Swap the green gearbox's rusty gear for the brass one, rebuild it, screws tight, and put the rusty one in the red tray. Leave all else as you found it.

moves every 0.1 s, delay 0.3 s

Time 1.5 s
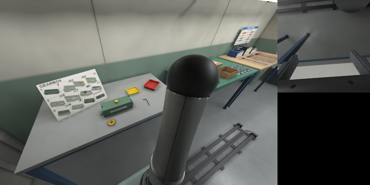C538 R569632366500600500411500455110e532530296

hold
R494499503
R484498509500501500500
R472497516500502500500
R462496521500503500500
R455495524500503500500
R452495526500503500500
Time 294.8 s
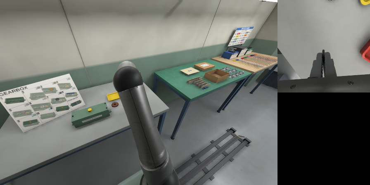C538 R489636404500600499490501599004e493546319

hold
hold
hold
hold
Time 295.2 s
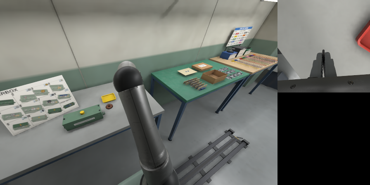C538 R489636404500600499490501599004e495546320

hold
R492493497500505503500
R482487494500513506500
R466492489500524512500
R454503486499534518500
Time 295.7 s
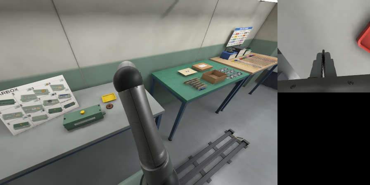C538 R489636404500600499490501599004e495546320

R456516487495540521500
R467526491492541523500
R479537496489541524500
R489542498486539524500
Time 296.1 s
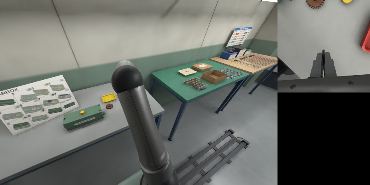C538 R475634400483599502524503597004e495543315

R495543500484534522500
R497539501485528519500
R498529501490518513500
R500519500495509507500
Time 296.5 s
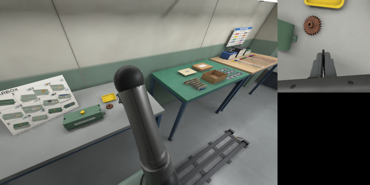C538 R464648397452588506570534563004e497545320

R501509500498504503500
hold
hold
hold
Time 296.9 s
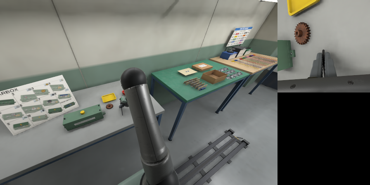C538 R463661397437577509575557534004e500551329

R500500500500500500512
hold
hold
hold
R503500501
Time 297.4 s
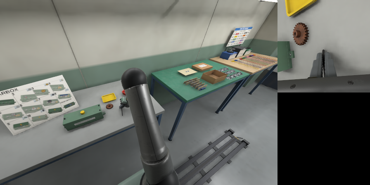C538 R463662397437577509575558533015e500552329

R508500504
R512500506
R513500506
R512497505
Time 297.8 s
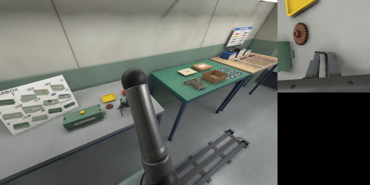C538 R464662398437577509575558533016e500552329

R511494504
R508489503
R503484502
R500485501
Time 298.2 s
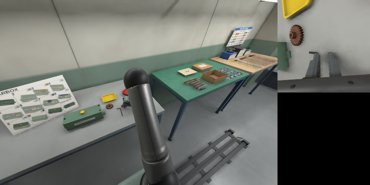C538 R469662400437577509575558533016e502552331

R500493500
hold
hold
hold
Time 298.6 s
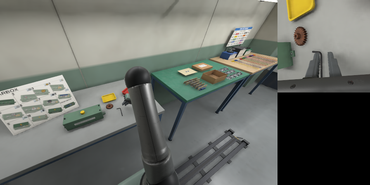C538 R471656401437577509575558533016e503550329

hold
R499500500
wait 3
R495495500508489495500
R488491500518477490520
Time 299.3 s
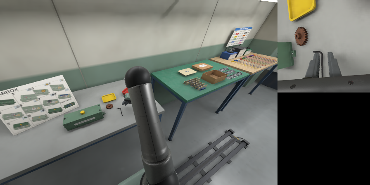C538 R471655401437577509575558533016e503550329

R482493501524467487500
R480499502528460484500
R479501502528457483500
R478500501526455482500
